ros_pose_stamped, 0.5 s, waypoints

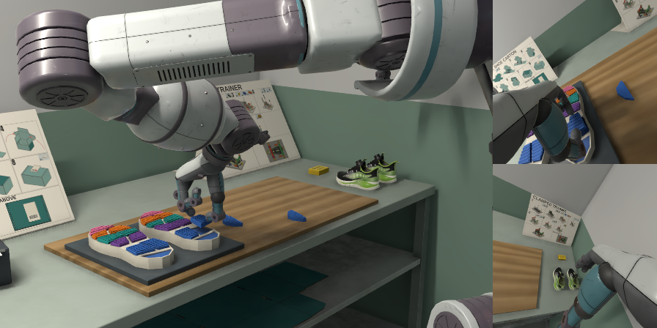R 652 -183 333, 0 0 -100, 100 0 0, 119, tips 21 -14 152, 30 130 154, 6 130 155. L 468 390 71, -1 0 -100, -83 -55 0, 21, tips 25 -29 134, 25 -86 135, 9 -55 80. Base. Camera -873 719 539, 92 -30 -24, -31 -95 0
right_pose: {position: {x: 0.6515, y: -0.1835, z: 0.3327}, orientation: {x: 0.707, y: 0.707, z: 0.000, w: 0.000}}
right_gripper: {position: 0.1190}
right_thumb: {thumb_x: 0.0213, thumb_y: -0.0136, thumb_z: 0.1519}
right_index: {index_x: 0.0300, index_y: 0.1296, index_z: 0.1536}
right_middle: {middle_x: 0.0057, middle_y: 0.1303, middle_z: 0.1545}
left_pose: {position: {x: 0.4681, y: 0.3901, z: 0.0709}, orientation: {x: 0.882, y: -0.472, z: -0.003, w: 0.001}}
left_gripper: {position: 0.0206}
left_thumb: {thumb_x: 0.0249, thumb_y: -0.0292, thumb_z: 0.1337}
left_index: {index_x: 0.0255, index_y: -0.0859, index_z: 0.1348}
left_middle: {middle_x: 0.0088, middle_y: -0.0546, middle_z: 0.0797}
base: {forward: 0.0000, left: 0.0000, turn_left: 0.000}

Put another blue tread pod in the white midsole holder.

right_pose: {position: {x: 0.6507, y: -0.1832, z: 0.3332}, orientation: {x: 0.707, y: 0.707, z: 0.000, w: 0.000}}
left_pose: {position: {x: 0.4676, y: 0.3901, z: 0.0541}, orientation: {x: 0.877, y: -0.480, z: -0.003, w: 0.001}}
left_gripper: {position: 0.0058}
left_thumb: {thumb_x: 0.0249, thumb_y: -0.0343, thumb_z: 0.1322}
left_index: {index_x: 0.0262, index_y: -0.0801, index_z: 0.1329}
left_middle: {middle_x: 0.0088, middle_y: -0.0549, middle_z: 0.0794}
base: {forward: 0.0000, left: -0.0001, turn_left: 0.000}
